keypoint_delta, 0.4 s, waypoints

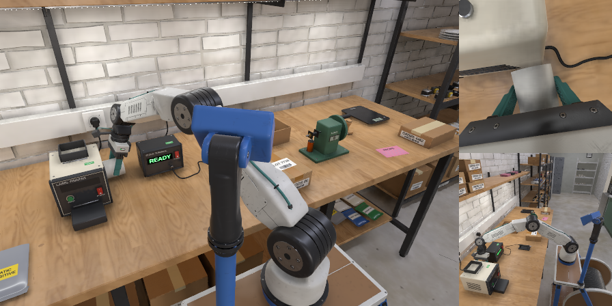R -453 664 992, -28 94 -19, -54 0 84, 70. Camera 699, 1 51 86, 100 -1 0

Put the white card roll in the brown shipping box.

R512451506495500509505500492
